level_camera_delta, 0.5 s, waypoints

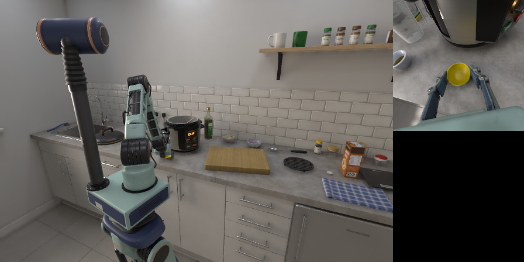R -220 625 1281, 4 66 75, 100 0 -5, 61. Base. Camera 653, -1 33 95, 100 2 0

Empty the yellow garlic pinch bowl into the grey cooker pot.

R499500500500500500533 B500500500
